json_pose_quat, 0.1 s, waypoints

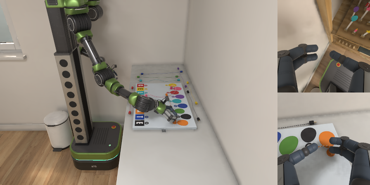R 679 -563 911, 85 -15 -50, -13 -99 8, 24, tips 0 -22 130, 12 21 130, -12 19 129. L 212 254 783, 46 43 -78, 40 -88 -24, 25, tips 0 22 129, 12 -20 130, -12 -21 130. Base. Camera 498 -1528 1629, -4 87 -50, 100 3 -3
{"right": {"position": [0.679, -0.563, 0.911], "rotation": [0.067, 0.865, -0.036, 0.495], "gripper": 0.024, "thumb": [0.000, -0.022, 0.130], "index": [0.012, 0.021, 0.130], "middle": [-0.012, 0.019, 0.129]}, "left": {"position": [0.212, 0.254, 0.783], "rotation": [0.180, -0.929, -0.164, -0.278], "gripper": 0.025, "thumb": [0.000, 0.022, 0.129], "index": [0.012, -0.020, 0.130], "middle": [-0.012, -0.021, 0.130]}, "base": [0.000, 0.000, 0.000]}

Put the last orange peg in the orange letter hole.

{"right": {"position": [0.659, -0.560, 0.931], "rotation": [0.062, 0.864, -0.037, 0.499], "gripper": 0.030, "middle": [-0.012, 0.030, 0.137]}, "left": {"position": [0.214, 0.253, 0.783], "rotation": [0.180, -0.930, -0.163, -0.277], "gripper": 0.026, "thumb": [0.000, 0.022, 0.130]}, "base": [0.000, 0.001, 0.000]}
